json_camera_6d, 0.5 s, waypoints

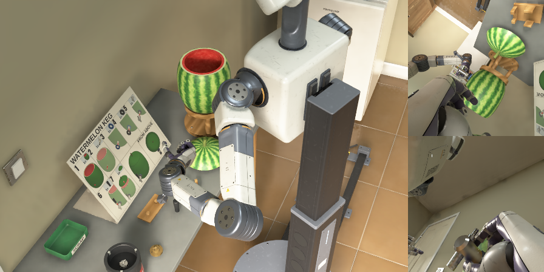R 142 -165 2141, -69 50 -53, -2 -74 -67, 13, tips 16 27 124, 16 65 125, 7 45 63, -10 43 56, -22 42 51. L -101 30 1850, -43 -62 66, -82 -4 -57, 32, tips 15 -14 124, 15 -79 125, 6 -44 74, -10 -41 65, -22 -39 60. Base. Camera 1593, -5 -71 -70
{"right": {"position": [0.142, -0.165, 2.141], "rotation": [0.726, 0.449, -0.521, -0.024, -0.741, -0.671], "gripper": 0.013, "thumb": [0.016, 0.027, 0.124], "index": [0.016, 0.065, 0.125], "middle": [0.007, 0.045, 0.063], "ring": [-0.010, 0.043, 0.056], "little": [-0.022, 0.042, 0.051]}, "left": {"position": [-0.101, 0.030, 1.850], "rotation": [-0.377, 0.785, 0.491, -0.820, -0.036, -0.571], "gripper": 0.032, "thumb": [0.015, -0.014, 0.124], "index": [0.015, -0.079, 0.125], "middle": [0.006, -0.044, 0.074], "ring": [-0.010, -0.041, 0.065], "little": [-0.022, -0.039, 0.060]}, "base": [0.000, 0.000, 0.000]}

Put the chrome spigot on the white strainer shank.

{"right": {"position": [0.142, -0.165, 2.141], "rotation": [0.726, 0.449, -0.521, -0.025, -0.740, -0.672], "gripper": 0.034, "thumb": [0.015, 0.013, 0.124], "index": [0.015, 0.080, 0.125], "middle": [0.007, 0.044, 0.068], "ring": [-0.010, 0.041, 0.060], "little": [-0.022, 0.041, 0.054]}, "left": {"position": [-0.101, 0.030, 1.850], "rotation": [-0.377, 0.785, 0.491, -0.820, -0.036, -0.571], "gripper": 0.032, "thumb": [0.015, -0.014, 0.124], "index": [0.015, -0.080, 0.125], "middle": [0.006, -0.044, 0.074], "ring": [-0.010, -0.041, 0.065], "little": [-0.021, -0.039, 0.060]}, "base": [0.000, 0.000, 0.000]}
